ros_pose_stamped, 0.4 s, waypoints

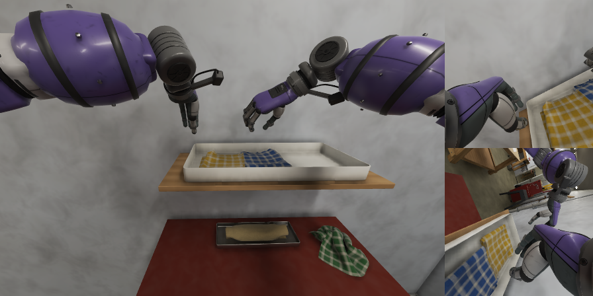R 573 -115 525, 59 11 -80, -19 98 0, 30, tips 15 24 124, 21 69 126, 4 69 125, -12 70 122. L 574 88 525, 29 0 -96, -95 -15 -29, 23, tips 15 -28 125, 21 -65 125, 4 -65 125, -13 -66 122. Base. Head 0 20. Camera 116 0 621, 94 0 -34, 0 -100 0
right_pose: {position: {x: 0.5732, y: -0.1148, z: 0.5246}, orientation: {x: -0.090, y: 0.943, z: 0.029, w: 0.318}}
right_gripper: {position: 0.0303}
right_thumb: {thumb_x: 0.0152, thumb_y: 0.0240, thumb_z: 0.1244}
right_index: {index_x: 0.0207, index_y: 0.0693, index_z: 0.1255}
right_middle: {middle_x: 0.0041, middle_y: 0.0694, middle_z: 0.1254}
right_ring: {ring_x: -0.0122, ring_y: 0.0700, ring_z: 0.1219}
left_pose: {position: {x: 0.5744, y: 0.0881, z: 0.5253}, orientation: {x: -0.748, y: 0.647, z: -0.114, w: 0.096}}
left_gripper: {position: 0.0226}
left_thumb: {thumb_x: 0.0150, thumb_y: -0.0278, thumb_z: 0.1246}
left_index: {index_x: 0.0213, index_y: -0.0654, index_z: 0.1253}
left_middle: {middle_x: 0.0035, middle_y: -0.0655, middle_z: 0.1252}
left_ring: {ring_x: -0.0128, ring_y: -0.0657, ring_z: 0.1215}
base: {forward: 0.0000, left: 0.0000, turn_left: 0.000}
head: {pan: -0.001, tilt: 0.351}

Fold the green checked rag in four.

right_pose: {position: {x: 0.5733, y: -0.1148, z: 0.5244}, orientation: {x: -0.090, y: 0.943, z: 0.029, w: 0.318}}
right_gripper: {position: 0.0301}
right_thumb: {thumb_x: 0.0152, thumb_y: 0.0241, thumb_z: 0.1244}
right_index: {index_x: 0.0208, index_y: 0.0698, index_z: 0.1257}
right_ring: {ring_x: -0.0122, ring_y: 0.0702, ring_z: 0.1219}
left_pose: {position: {x: 0.5744, y: 0.0880, z: 0.5254}, orientation: {x: -0.748, y: 0.647, z: -0.114, w: 0.096}}
left_thumb: {thumb_x: 0.0154, thumb_y: -0.0271, thumb_z: 0.1242}
left_index: {index_x: 0.0212, index_y: -0.0652, index_z: 0.1253}
left_middle: {middle_x: 0.0035, middle_y: -0.0655, middle_z: 0.1251}
left_ring: {ring_x: -0.0128, ring_y: -0.0662, ring_z: 0.1211}
base: {forward: -0.0007, left: -0.0112, turn_left: 0.000}
